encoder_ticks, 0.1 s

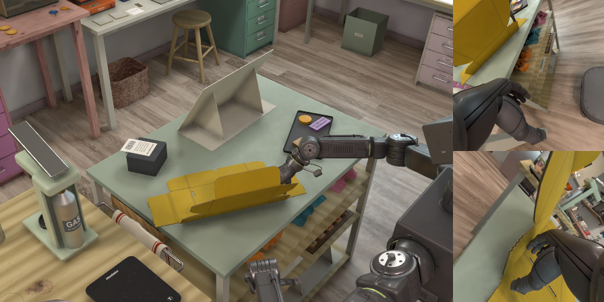R joints 65 33 -74 74 93 -49 -47, 606 -88 827, 15 5 -99, 27 96 9, 60, tips 13 3 105, 18 75 105, 3 76 105, -10 76 102, -24 78 91. L joints 68 92 -84 133 85 -54 1, 338 290 869, -25 8 -96, -72 65 24, 61, tips 13 -3 104, 18 -76 105, 3 -76 105, -10 -76 102, -23 -77 91. Torso joints 675. Base. Camera -111 968 2027, 52 -58 -62, -74 -68 1
2784,2424,1211,2893,3102,1490,1514,60,13,3,105,18,75,105,3,76,105,-10,76,102,-24,78,91,2819,3092,1091,3559,3018,1428,2055,61,13,-3,104,18,-76,105,3,-76,105,-10,-76,102,-23,-77,91,675,0,0,2048

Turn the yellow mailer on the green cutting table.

2765,2450,1197,3002,3052,1523,1609,60,14,3,105,18,76,105,3,76,105,-10,76,102,-23,78,91,2819,3092,1092,3559,3019,1428,2055,61,13,-3,104,18,-75,105,3,-76,105,-10,-76,102,-23,-77,91,675,0,0,2048
